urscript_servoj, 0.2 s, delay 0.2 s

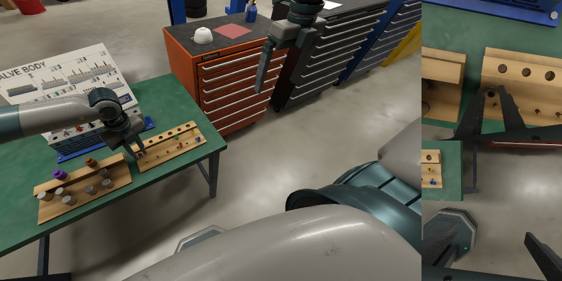R joints -16 127 20 121 -59 73 -142, 454 -397 287, 0 0 -100, 0 -100 0, 128. L joints 86 31 -99 111 -97 81 -74, 544 105 37, 0 0 -100, 43 -91 0, 27. Torso joints 687. Base. Camera 123 -30 583, 55 -23 -80, -39 -92 0
servoj([-0.2831, 2.2179, 0.3524, 2.1055, -1.0213, 1.2715, -2.4824]) # right
rq_move(0) # right
servoj([1.5088, 0.5323, -1.7245, 1.9302, -1.6925, 1.4151, -1.2907]) # left
rq_move(202) # left
set_torso([0.687])
set_base([0.000, 0.000, 0.0000])

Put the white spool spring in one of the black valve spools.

servoj([1.5082, 0.5321, -1.7250, 1.9313, -1.6925, 1.4156, -1.2895]) # left
rq_move(255) # left
set_base([0.000, 0.000, 0.0001])
